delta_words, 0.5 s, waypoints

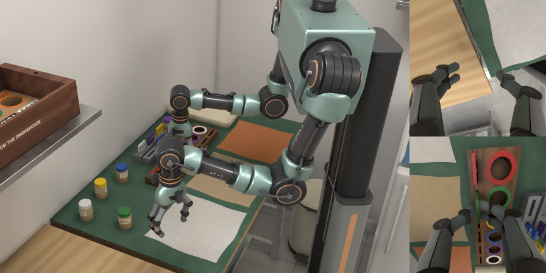R -69 1015 1464, 0 100 0, -91 0 42, 1, tips 0 -9 145, 12 9 146, -12 9 146. L -75 927 1005, 0 100 0, 77 0 63, 66, tips 0 42 146, 12 -41 146, -12 -41 146. Base. Camera 1106, 1 54 84, 100 -2 0

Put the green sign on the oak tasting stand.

R left 2 down 4 away 1 tipaway 0 close 1t500511495i500491496m500490495 L right 0 open 1t500501500i500500500m500500500
